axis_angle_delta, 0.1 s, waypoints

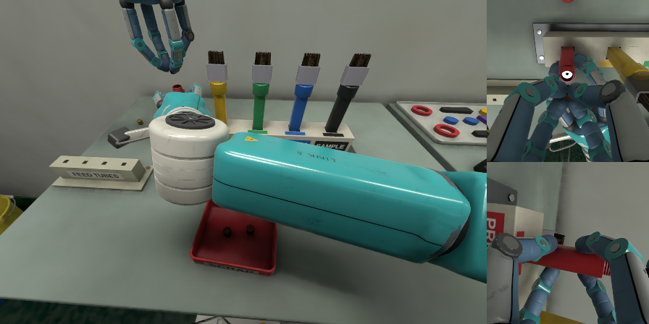R 437 201 94, 82 51 -27, 53 -48 70, 31, tips 0 -22 122, 18 0 123, 0 23 122, -20 0 123. L 440 202 173, 0 1 -100, 81 -59 0, 5, tips 0 9 121, 10 0 123, 0 -10 121, -9 0 123. Base. Head 12 46. Camera 155 17 270, 68 15 -72, 22 -98 0

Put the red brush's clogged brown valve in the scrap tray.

right position: -2.6 -1.8 0.4; rotation: 0.35 0.12 0.93 0.5; gripper: 3.9; thumb: 0.0 -0.4 0.0; index: 0.5 0.0 0.0; middle: 0.0 0.4 0.1; ring: -0.5 0.0 0.0
left position: -3.0 -2.7 0.4; rotation: -0.20 0.02 -0.98 0.1; gripper: 0.0; thumb: 0.0 -0.6 -0.4; index: -1.6 0.1 -0.9; middle: 0.0 0.9 -0.5; ring: 1.4 0.1 -0.9
base: 0.0 0.0 -0.1
head: -0.5 -0.4
